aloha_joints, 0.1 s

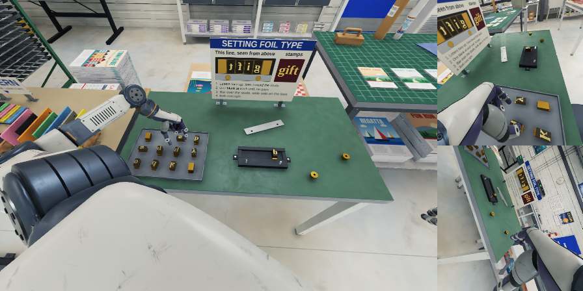R joints -6 55 15 124 75 -67 -47, 469 -340 208, 41 -11 -91, 48 87 11, 96, tips 15 -12 123, 21 106 124, 4 106 125, -13 107 122, -28 104 102. L joints -31 59 27 101 97 -70 -24, 358 442 91, -25 -35 -90, -92 38 11, 29, tips 15 -16 124, 15 -77 125, 7 -44 74, -10 -40 66, -22 -39 60. Torso joints 796. Base. Head 37 54. Camera 109 44 648, 47 36 -81, 60 -80 0
[-0.535, 1.024, 0.475, 1.758, 1.692, -1.229, -0.421, 0.30, 0.015, -0.016, 0.124, 0.015, -0.077, 0.125, 0.007, -0.044, 0.074, -0.010, -0.040, 0.066, -0.022, -0.039, 0.060, -0.096, 0.957, 0.266, 2.160, 1.304, -1.175, -0.820, 1.00, 0.015, -0.012, 0.123, 0.021, 0.106, 0.124, 0.004, 0.106, 0.125, -0.013, 0.107, 0.122, -0.028, 0.104, 0.102, 0.796, 0.000, 0.000, 0.000, 0.646, 0.938]

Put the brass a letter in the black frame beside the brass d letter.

[-0.574, 1.021, 0.570, 1.595, 1.790, -1.406, -0.800, 0.30, 0.014, -0.016, 0.124, 0.015, -0.078, 0.125, 0.007, -0.044, 0.074, -0.010, -0.040, 0.066, -0.021, -0.039, 0.060, -0.094, 0.958, 0.263, 2.160, 1.302, -1.176, -0.818, 1.00, 0.015, -0.012, 0.123, 0.021, 0.106, 0.124, 0.004, 0.106, 0.125, -0.013, 0.107, 0.122, -0.028, 0.104, 0.102, 0.796, 0.000, 0.000, 0.000, 0.648, 0.935]
